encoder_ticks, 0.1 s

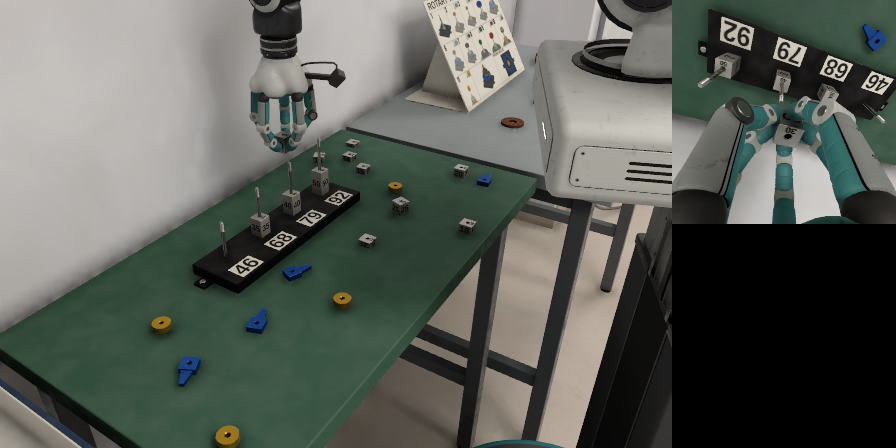R joints 18 40 105 0 35 -50, 554 -169 168, 0 1 -100, 84 54 1, 21, tips 0 -17 146, 17 -6 147, 12 17 147, -10 15 146, -15 -6 146. Torso joints 870. Base. Camera 240 763 599, 20 -83 -53, -97 -22 -2
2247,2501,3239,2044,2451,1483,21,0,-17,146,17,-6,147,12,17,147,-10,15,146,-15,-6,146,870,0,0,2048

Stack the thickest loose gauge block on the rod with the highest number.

2316,2486,3250,2037,2456,1421,6,0,-4,139,-5,2,132,-1,-3,133,3,-2,133,1,6,135,870,0,0,2048
